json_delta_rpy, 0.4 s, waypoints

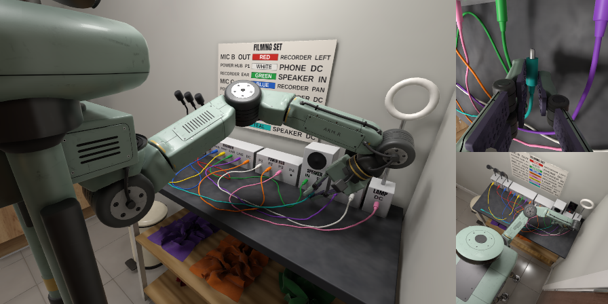R 666 -262 901, 10 63 -77, 1 -78 -63, 11. Base. Camera 59 -414 1252, 73 58 -37, 63 -78 3

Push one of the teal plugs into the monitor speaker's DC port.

{"arm": {"position": {"x": 48.4, "y": 0.7, "z": 0.0}, "grip": 0.00}, "base": {"forward": 0.0, "left": 0.1, "turn_left": 0.0}}
